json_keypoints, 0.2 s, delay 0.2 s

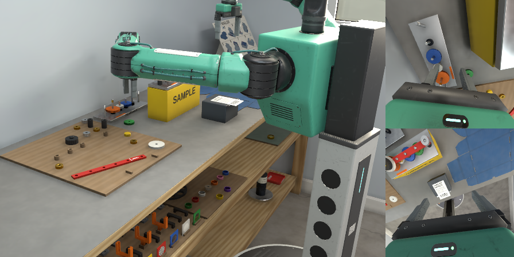R 488 -112 1185, 0 0 -100, 0 -100 0, 110. L 708 219 956, 1 0 -100, -98 18 -1, 52. Base. Camera -630 1278 1496, 63 -68 -38, -72 -69 3
{"right": {"points": [488.3, -111.7, 1304.6, 488.1, -46.7, 1184.6, 488.0, -176.7, 1184.7]}, "left": {"points": [706.9, 219.5, 1075.9, 672.9, 225.6, 955.4, 743.9, 212.6, 956.3]}, "base": [0.0, 0.0, 0.000]}

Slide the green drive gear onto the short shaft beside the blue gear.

{"right": {"points": [488.4, -111.4, 1304.6, 488.3, -46.5, 1184.6, 488.2, -176.5, 1184.6]}, "left": {"points": [646.6, 275.1, 1057.0, 611.9, 283.4, 936.9, 681.7, 264.9, 937.1]}, "base": [0.1, -0.1, 0.000]}
